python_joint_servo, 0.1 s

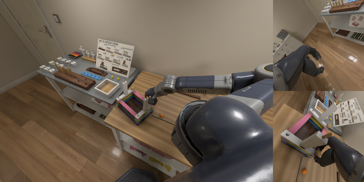R joints 91 97 -112 120 64 -44 30, 376 -358 119, -13 -14 -98, 98 14 -15, 20, tips 14 31 124, 24 64 125, 6 68 124, -10 40 58, -21 40 53. L joints 87 56 -49 118 58 -102 13, 386 410 251, 0 0 -100, -99 -17 0, 32, tips 15 -23 124, 23 -70 125, 7 -70 125, -10 -40 66, -22 -39 59. Torso joints 608. Base. Head -34 46. Camera 98 -45 650, 57 -39 -72, -56 -83 0
right.servo_j([1.592, 1.700, -1.950, 2.086, 1.121, -0.764, 0.516])
right.gripper.move(0.020)
right.move_thumb(0.014, 0.031, 0.124)
right.move_index(0.024, 0.064, 0.125)
right.move_middle(0.006, 0.068, 0.124)
right.move_ring(-0.010, 0.040, 0.058)
right.move_little(-0.021, 0.040, 0.053)
left.servo_j([1.517, 0.983, -0.856, 2.053, 1.013, -1.777, 0.218])
left.gripper.move(0.032)
left.move_thumb(0.015, -0.023, 0.124)
left.move_index(0.023, -0.070, 0.125)
left.move_middle(0.007, -0.070, 0.125)
left.move_ring(-0.010, -0.040, 0.066)
left.move_little(-0.022, -0.039, 0.059)
torso.move(0.608)
base.move(0.000, 0.000, 0.000)
head.move(-0.600, 0.804)

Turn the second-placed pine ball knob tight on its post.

right.servo_j([1.571, 1.657, -1.925, 2.113, 0.998, -0.894, 0.763])
right.gripper.move(0.005)
right.move_thumb(0.020, 0.062, 0.110)
right.move_index(0.021, 0.048, 0.119)
right.move_middle(0.005, 0.053, 0.119)
right.move_ring(-0.010, 0.041, 0.057)
left.move_middle(0.006, -0.071, 0.125)
left.move_little(-0.021, -0.039, 0.058)
